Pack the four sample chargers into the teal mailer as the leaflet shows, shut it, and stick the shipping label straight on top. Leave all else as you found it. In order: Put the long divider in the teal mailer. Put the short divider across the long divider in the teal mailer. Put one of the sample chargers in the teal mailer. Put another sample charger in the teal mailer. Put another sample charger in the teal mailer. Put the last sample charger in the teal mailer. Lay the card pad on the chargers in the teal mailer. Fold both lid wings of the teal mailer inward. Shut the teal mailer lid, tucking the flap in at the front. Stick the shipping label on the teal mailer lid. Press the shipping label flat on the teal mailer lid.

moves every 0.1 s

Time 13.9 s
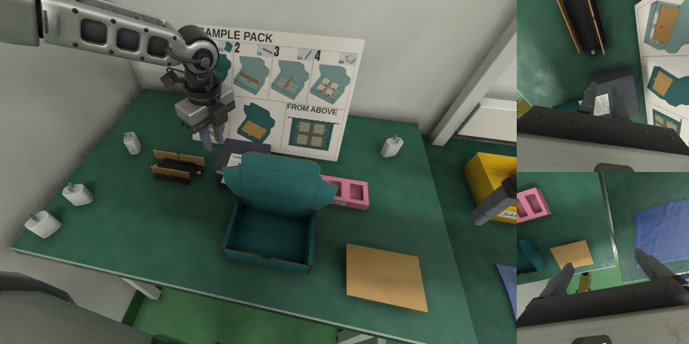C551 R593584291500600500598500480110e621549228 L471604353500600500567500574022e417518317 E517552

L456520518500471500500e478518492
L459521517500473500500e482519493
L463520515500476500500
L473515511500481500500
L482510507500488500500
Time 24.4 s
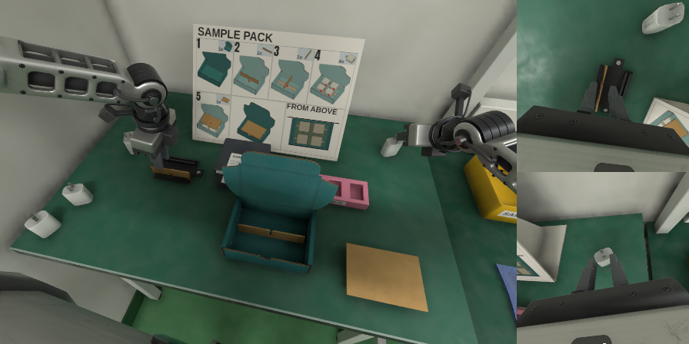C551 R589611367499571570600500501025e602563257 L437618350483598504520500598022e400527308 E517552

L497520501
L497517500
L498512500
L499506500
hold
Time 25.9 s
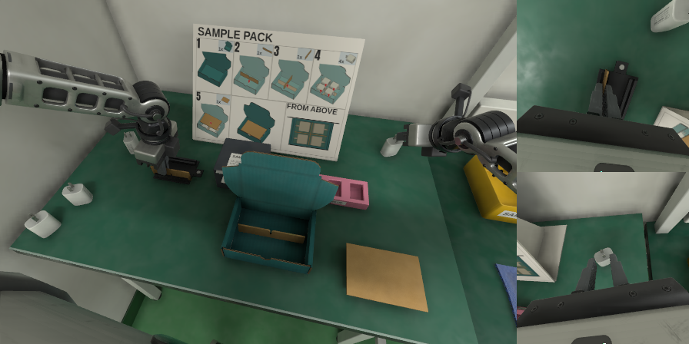C551 R589611367499571570600500501025e602563257 L436626351483598504520500598004e401531309 E517552

hold
hold
hold
L500491500
L502483498500501500506
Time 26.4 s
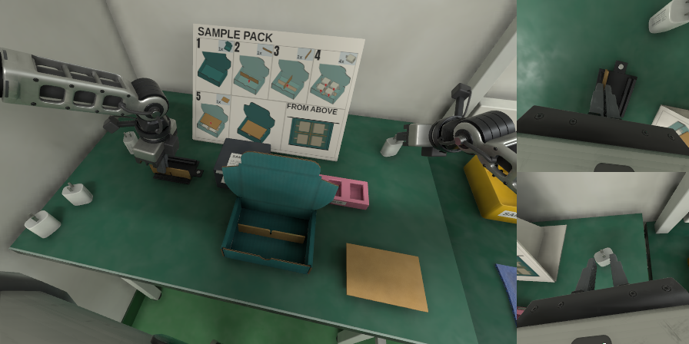C551 R589611367499571570600500501025e602563257 L436624351483598504520500598002e401530308 E517552

L511481488500510499500
L522483476500520498500
L531484469501526497500e493491496
L537486466501530495500e497492496
L539487465502533494500e498493498
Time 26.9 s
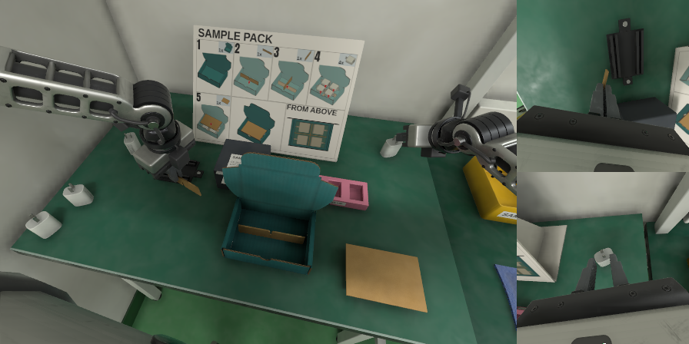C551 R589611367499571571600500501025e602563257 L451615336493599512561495579002e397526306 E517552

L538488464502533495500
L539488464502532496500
L540488465503532498500
L542491467503531500500
L544495471502530502500e539497524
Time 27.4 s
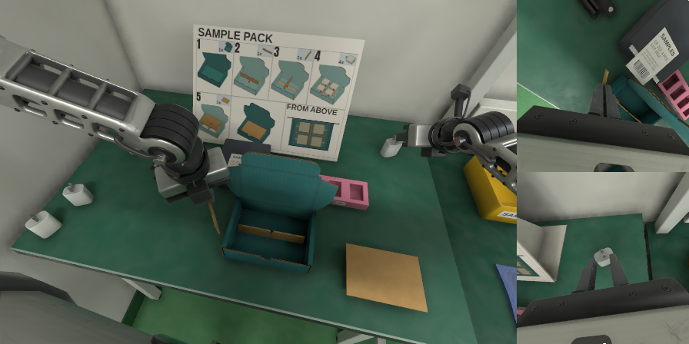C551 R589611367499571570600500501025e602563257 L474609317505598517595490529002e404524310 E517552

L547500478502529504500e552497527
L549503486502526505500e560498525
L548507494501522505500e559501519
L544509500500519504500e551502512
L534508502500514503500e538503506
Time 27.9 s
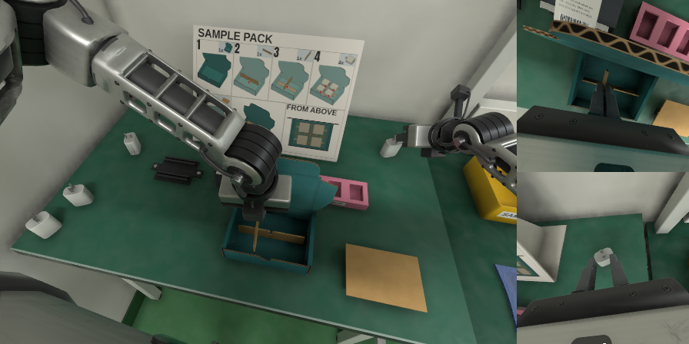C551 R589611367499571571600500501025e601563257 L499612312504598517599499485002e434525322 E517552

L523505503500508502500
L511502502500503501500
L503500501500501500500
hold
hold
hold
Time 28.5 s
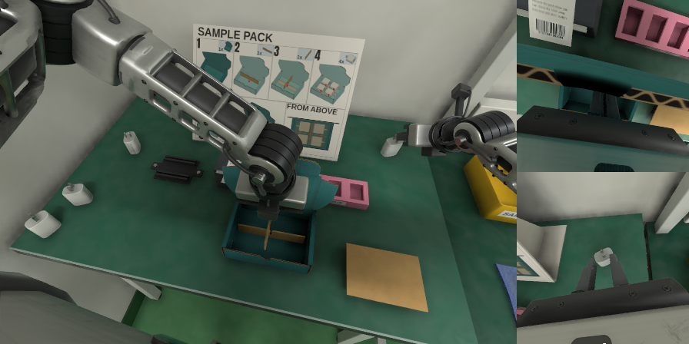C551 R589611367499571570600500501025e602563257 L503613313504598517598500480002e441525323 E517552

L499507501
L499514501
L500517501
L501516500
L502513500
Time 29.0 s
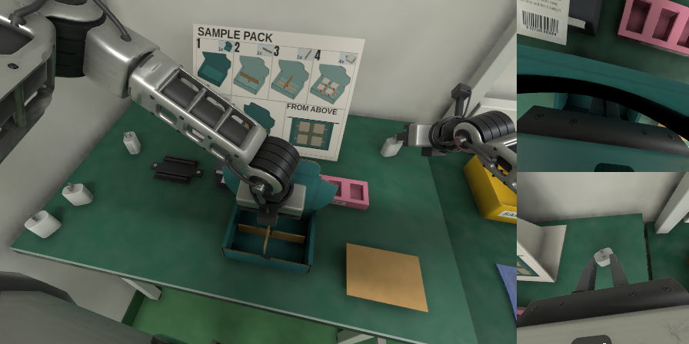C551 R589611367499571570600500501025e602563257 L503619313503599517598500480002e442529323 E517552

L504510500
L503510499
L501510499
L500510500
L500509500500500500512
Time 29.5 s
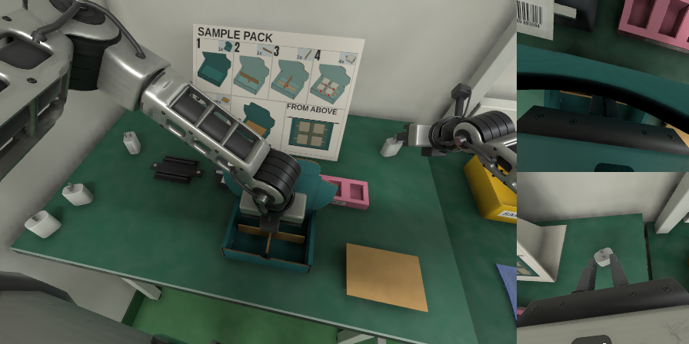C551 R589611367499571570600500501025e602563257 L504625313503599517598500480002e444533323 E517552

L500506500
hold
hold
hold
hold
R500504504500501500500 L500492500
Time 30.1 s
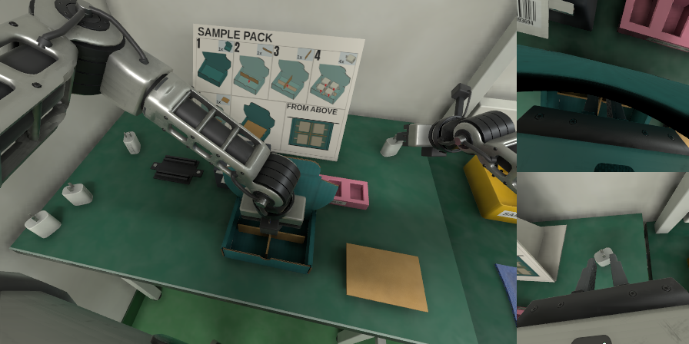C551 R589611367499571570600500501025e602563257 L504626313503599517598500480014e444534323 E517552

R499509509500502500500e493499509 L500482499
R499512512500502500500e490497514 L497473494501499500500
R500513514500502499500e487498515 L490469490501497500500
R500512512 L473477492500493501500
R500509509500500500497 L456489497500488501508
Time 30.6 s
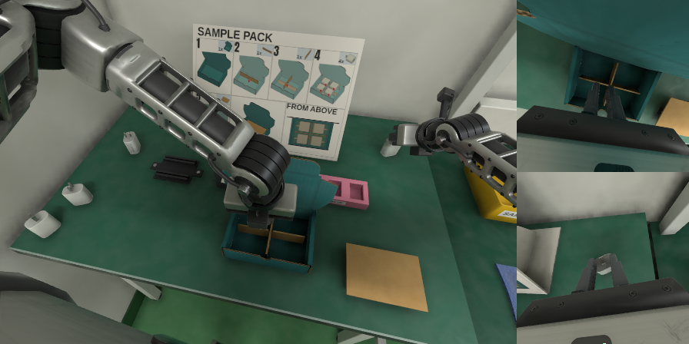C551 R589617373501571570600500498025e596563264 L496613310501598518599501488014e438526323 E517552

L447497501500486501500
R500501501500500500497 L447501503499486502500e452494489
L448502504498485502500e449500483
R500501500500500500497 L448503505498485502500e443510476
R500500499 L447503505498486503500e444515469
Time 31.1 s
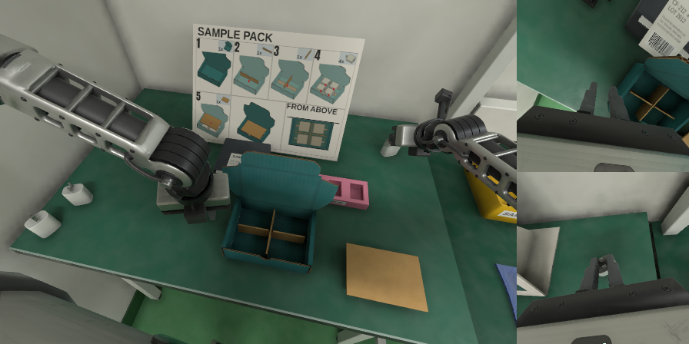C551 R589618374501571570600500498016e594563265 L469614311495599515599503513022e409526314 E517552

R500498500501500500497 L447502506498486503500e450508466
L446502505499485504500e454507462
R500501500500500500497 L446501504500484504500
L446500503501484505500
R500500500500500500497 L446499503503485505500
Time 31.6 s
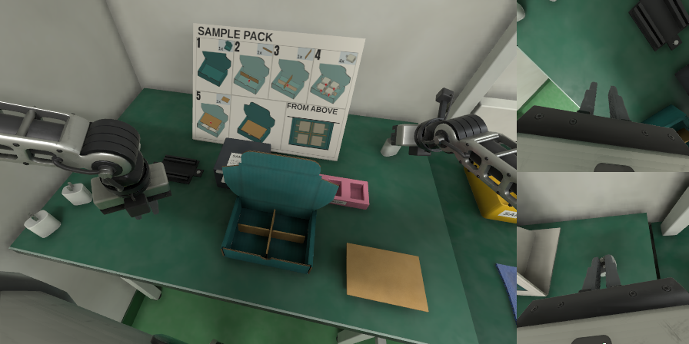C551 R589618374501571571600500498006e595563265 L437614314483598511589510544022e385529292 E517552

R500500500 L447498501504485505500
R500500500500500500497 L447497499505485505500
L447496498507485504500
L447495496508485504500
R500500500500500500507 L447494496509485504500e488496450
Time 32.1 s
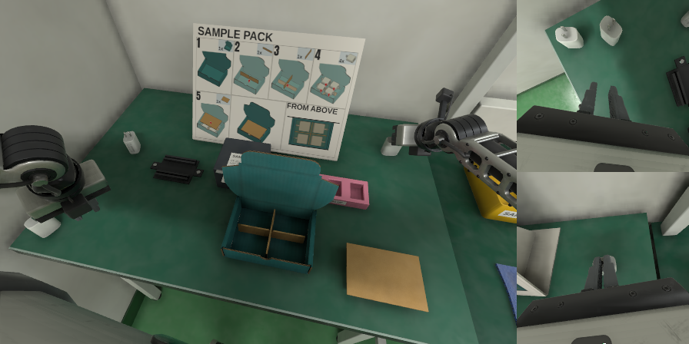C551 R589618374501571571600500498005e595563265 L410612313473595516574510566022e372530265 E517552

L448494496509486503500
L450494496509487502500
L455495496508489502500
L466496498506492501500
L478498499503495501500
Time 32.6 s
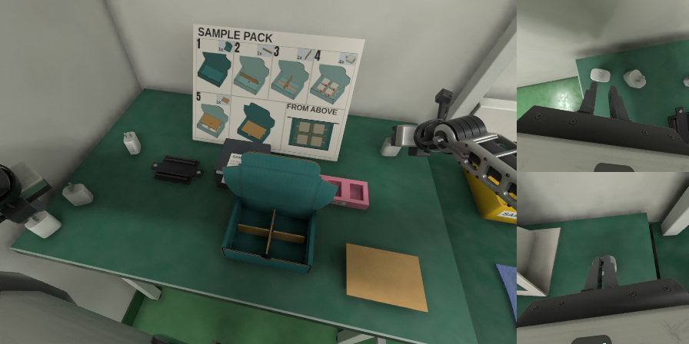C551 R589618374501571571600500498006e594563265 L384610311465591523556501583022e370527243 E517552

L489499500502497501500e501502492
L498500500501499500500
L501500500
hold
R500498500 L500500500
R500492500
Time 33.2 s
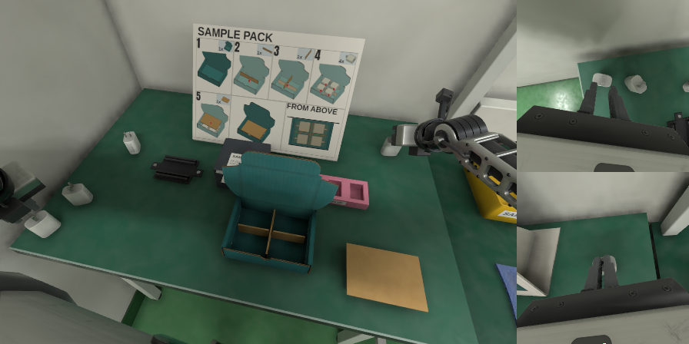C551 R589618374501571571600500498006e595563265 L382609310465591523555500584022e371528241 E517552

R498484497499501501500
R492482485497505505500
R486483471495510510500
R479488460493515514500
R474491456491519517500
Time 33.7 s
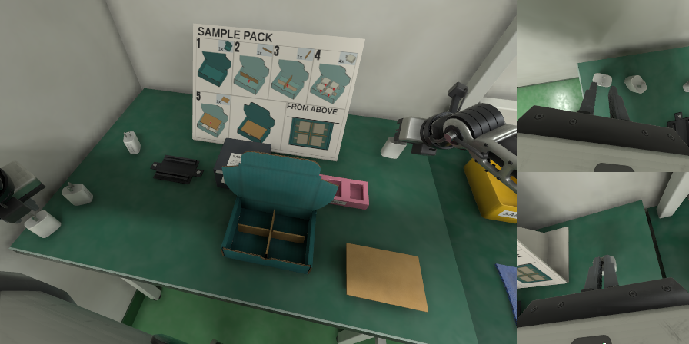C551 R583609363501576565598513484006e602562257 L382609310465591523555500584022e370528241 E517552

R471494454491521517500
R471495454491522516500
R472494453490522515500
R473493452490522514500e501510487
R473492452490522514500
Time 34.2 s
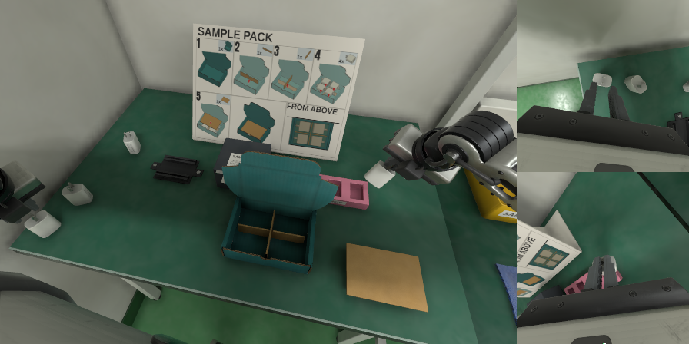C551 R568605337501586551576533443006e606566248 L382609310465591523555500584022e371528241 E517552

R473492452490521513500
R471492454490521513500
R468493455490522513500
R463495460492523513500
R457499467493524514500
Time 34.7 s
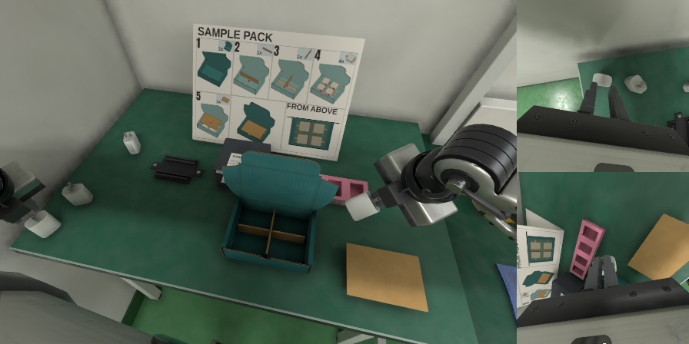C551 R551601312497593536537535414006e603572245 L382609310465591523555500584022e371528241 E517552

R451504479494525515500e476517511
R449508491497524515500e477510517
R452512502499521513500e474512516
R457513510501517511500
R468511510502512508500
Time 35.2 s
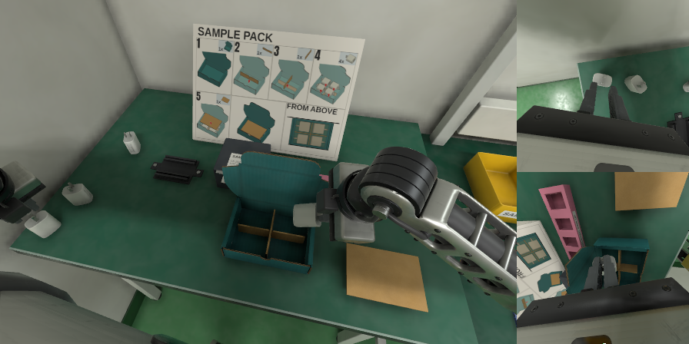C551 R525606308488593535490534406006e588580252 L382609310465591523555500583022e371528241 E517552

R480508508501508505500
R490504504501504503500
hold
hold
hold
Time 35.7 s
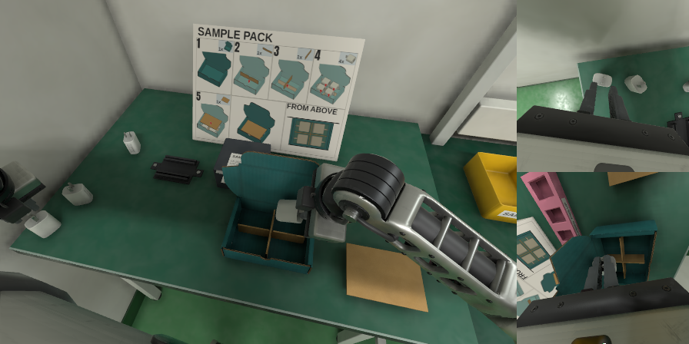C551 R520608310486592537481534408006e584583253 L382609310465591523555500584022e371528241 E517552

hold
R500509501
R500518501
R499527500
R499531500500500499500
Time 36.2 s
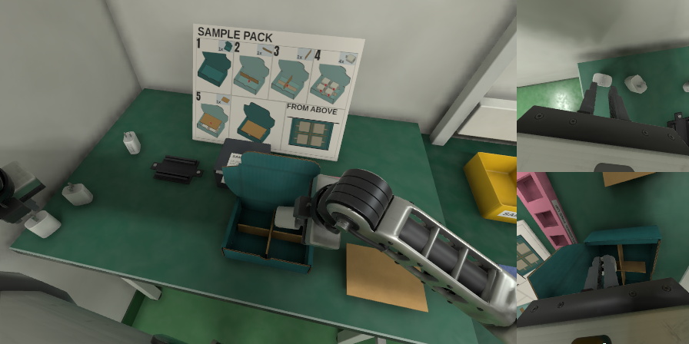C551 R520615311486592537481534408006e584584250 L382609310465591523555500584022e371528241 E517552

R502527502499501496500
R503522504498503493500
R502516504498503492507
R502512502498503492500
R502509501499502494500e495496510
